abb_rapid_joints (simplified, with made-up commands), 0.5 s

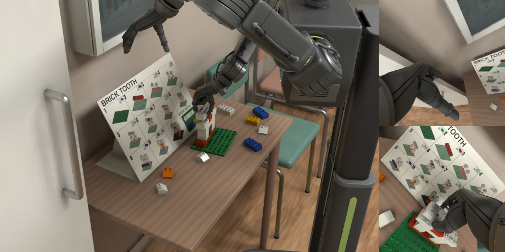R joints 24 71 -76 132 0 -70 98, 344 -266 139, 1 0 -100, 96 -27 0, 17, tips 13 19 104, 13 59 105, 6 37 56, -8 35 50, -18 34 45. L joints 138 28 -115 117 90 -68 86, 472 53 518, 0 0 -100, -100 0 0, 81, tips 13 10 103, 18 -89 104, 3 -90 105, -11 -90 102, -24 -88 86. Torso joints 813. Base. Camera 258 1225 1058, 7 -83 -55, -100 -9 0
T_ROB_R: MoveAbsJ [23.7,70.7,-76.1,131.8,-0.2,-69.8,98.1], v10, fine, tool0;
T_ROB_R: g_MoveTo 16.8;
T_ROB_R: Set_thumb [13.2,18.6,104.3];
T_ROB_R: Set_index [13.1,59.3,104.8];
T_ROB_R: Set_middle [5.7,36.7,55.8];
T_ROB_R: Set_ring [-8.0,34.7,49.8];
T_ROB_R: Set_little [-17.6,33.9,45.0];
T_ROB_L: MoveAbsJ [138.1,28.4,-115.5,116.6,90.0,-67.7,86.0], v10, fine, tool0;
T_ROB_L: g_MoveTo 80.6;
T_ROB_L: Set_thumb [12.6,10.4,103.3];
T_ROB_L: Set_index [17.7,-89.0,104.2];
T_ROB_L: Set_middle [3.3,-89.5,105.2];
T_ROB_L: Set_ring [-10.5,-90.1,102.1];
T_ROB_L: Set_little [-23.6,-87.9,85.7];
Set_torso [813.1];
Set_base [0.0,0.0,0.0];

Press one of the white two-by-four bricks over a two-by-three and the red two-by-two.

T_ROB_R: MoveAbsJ [22.9,69.5,-76.2,130.0,-1.2,-70.2,99.1], v30, fine, tool0;
T_ROB_R: g_MoveTo 1.8;
T_ROB_R: Set_thumb [12.9,23.8,103.4];
T_ROB_R: Set_index [13.6,54.9,103.9];
T_ROB_R: Set_middle [5.7,36.7,55.7];
T_ROB_R: Set_ring [-8.1,34.8,49.5];
T_ROB_R: Set_little [-17.3,33.9,45.1];
Set_base [0.0,0.1,0.0];
